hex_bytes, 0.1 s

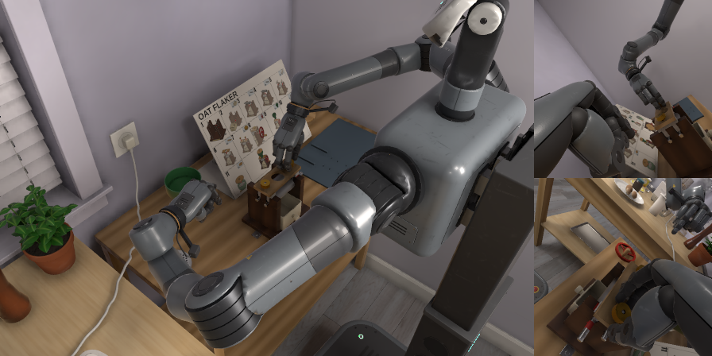R 68 901 1003, 1 100 1, -54 2 -84, 31, tips 17 23 124, 26 70 125, 6 70 124, -13 40 67. L -128 845 792, 33 74 58, -36 67 -65, 0, tips 23 -44 80, 24 -48 124, 6 -44 75, -13 -40 67. Base. Camera 1090, 0 69 72, 100 0 0

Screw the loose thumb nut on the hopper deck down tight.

7FE7FA7FE7F97F7565ACF800800800800800800800800800800800800800800800800800800FFF800800800800800800800800800800800800800800800
